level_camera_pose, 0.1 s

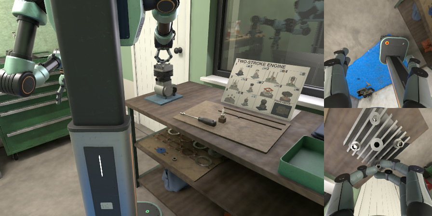R 3 301 1467, 0 100 1, -100 0 3, 0, tips 0 -9 129, 12 12 132, -12 -1 126. L -484 408 1070, 0 100 0, 100 0 -2, 126, tips 0 75 145, 12 -74 147, -12 -74 147. Base. Camera 540, -1 40 92, 100 2 0
R501575617500600501400500503000t500500500i500500500m500500500 L379602518500600500600500498126t500500500i500500500m500500500 B500500500

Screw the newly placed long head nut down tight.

R501576616500600500415500553000t500518487i500479488m500494496 L379602518501600500600499498126
